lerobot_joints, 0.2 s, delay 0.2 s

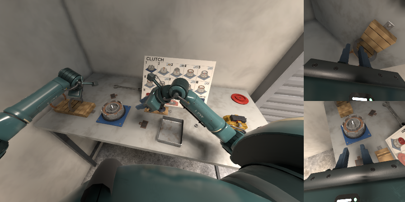R joints 23 31 -24 124 -130 76 -4, 464 -95 166, 50 58 -65, 76 -65 1, 33. L joints 69 21 -67 63 -147 73 -63, 702 201 132, 59 20 -78, -80 30 -53, 24. Torso joints 452. Base. Head -19 44. Camera 107 -27 534, 68 -24 -69, -33 -94 0
{"right_j1.pos": 23.3, "right_j2.pos": 31.4, "right_j3.pos": -23.7, "right_j4.pos": 124.4, "right_j5.pos": -129.7, "right_j6.pos": 76.2, "right_j7.pos": -4.2, "right_grip.pos": 30, "left_j1.pos": 69.4, "left_j2.pos": 21.4, "left_j3.pos": -67.0, "left_j4.pos": 63.4, "left_j5.pos": -146.6, "left_j6.pos": 73.3, "left_j7.pos": -62.7, "left_grip.pos": 22, "t1.pos": 451.9, "forward.pos": 0.0, "left.pos": 0.0, "turn_left.pos": 0.0, "pan.pos": -19.3, "tilt.pos": 44.0}

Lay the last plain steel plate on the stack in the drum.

{"right_j1.pos": 23.4, "right_j2.pos": 31.3, "right_j3.pos": -23.6, "right_j4.pos": 124.4, "right_j5.pos": -129.7, "right_j6.pos": 76.3, "right_j7.pos": -4.1, "right_grip.pos": 30, "left_j1.pos": 71.7, "left_j2.pos": 19.8, "left_j3.pos": -75.6, "left_j4.pos": 60.6, "left_j5.pos": -148.4, "left_j6.pos": 72.7, "left_j7.pos": -66.0, "left_grip.pos": 22, "t1.pos": 450.9, "forward.pos": 0.0, "left.pos": 0.0, "turn_left.pos": 0.0, "pan.pos": -19.2, "tilt.pos": 43.9}
